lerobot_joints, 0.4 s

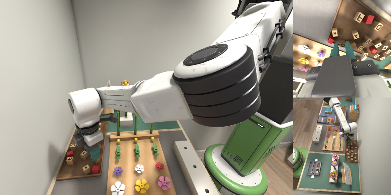R joints -35 75 118 97 110 65 85, 829 -65 61, 0 0 -100, 42 -91 -1, 24. Torso joints 571. Base. Camera 798 305 508, -35 -79 -49, -93 36 8
{"j1.pos": -35.3, "j2.pos": 74.6, "j3.pos": 118.2, "j4.pos": 97.1, "j5.pos": 110.5, "j6.pos": 65.5, "j7.pos": 85.1, "grip.pos": 26, "t1.pos": 570.7, "forward.pos": 0.0, "left.pos": 0.0, "turn_left.pos": 0.0}

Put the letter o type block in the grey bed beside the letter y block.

{"j1.pos": -35.1, "j2.pos": 74.3, "j3.pos": 118.5, "j4.pos": 96.7, "j5.pos": 110.9, "j6.pos": 65.0, "j7.pos": 85.1, "grip.pos": 26, "t1.pos": 570.7, "forward.pos": 0.0, "left.pos": 0.0, "turn_left.pos": 0.0}
